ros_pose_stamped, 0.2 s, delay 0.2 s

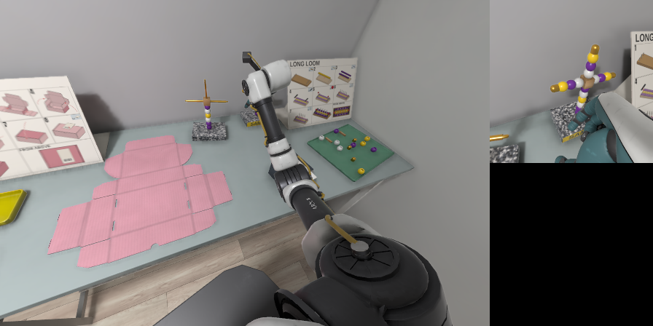R 631 -464 189, 43 23 -88, 53 -85 4, 23, tips 15 20 125, 15 73 126, 6 43 74, -10 40 66, -21 39 60. Base. Head -35 41. Camera 134 -53 534, 50 -43 -75, -57 -81 9
pose: {position: {x: 0.6313, y: -0.4639, z: 0.1890}, orientation: {x: -0.929, y: -0.274, z: -0.244, w: 0.051}}
gripper: {position: 0.0228}
thumb: {thumb_x: 0.0146, thumb_y: 0.0203, thumb_z: 0.1246}
index: {index_x: 0.0150, index_y: 0.0734, index_z: 0.1256}
middle: {middle_x: 0.0061, middle_y: 0.0429, middle_z: 0.0736}
ring: {ring_x: -0.0097, ring_y: 0.0403, ring_z: 0.0661}
little: {little_x: -0.0210, little_y: 0.0389, little_z: 0.0597}
base: {forward: 0.0000, left: 0.0000, turn_left: 0.000}
head: {pan: -0.619, tilt: 0.721}

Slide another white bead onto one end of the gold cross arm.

pose: {position: {x: 0.5792, y: -0.5214, z: 0.1744}, orientation: {x: -0.957, y: -0.130, z: -0.258, w: 0.011}}
thumb: {thumb_x: 0.0148, thumb_y: 0.0197, thumb_z: 0.1246}
index: {index_x: 0.0148, index_y: 0.0734, index_z: 0.1256}
middle: {middle_x: 0.0058, middle_y: 0.0434, middle_z: 0.0730}
ring: {ring_x: -0.0098, ring_y: 0.0405, ring_z: 0.0654}
little: {little_x: -0.0212, little_y: 0.0393, little_z: 0.0593}
head: {pan: -0.621, tilt: 0.722}
